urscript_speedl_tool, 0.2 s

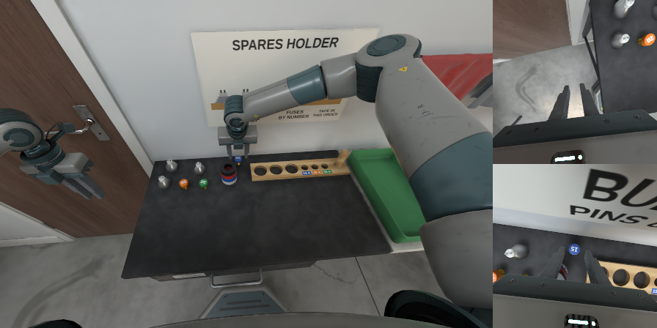R -31 561 516, -2 97 25, 100 0 8, 50. L -470 510 303, 1 100 1, 100 -1 3, 26. Base. Head -4 50. Camera 1423, 0 77 64, 100 0 0

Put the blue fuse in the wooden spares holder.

speedl(in_tool([-0.001, 0.010, 0.000, 0.00, 0.00, 0.00]), a=5) # right
rq_move(155) # right
speedl(in_tool([0.000, 0.000, 0.000, 0.00, 0.00, 0.00]), a=5) # left
rq_move(204) # left
set_base([0.000, 0.000, 0.00])
set_head([0.00, 0.00])
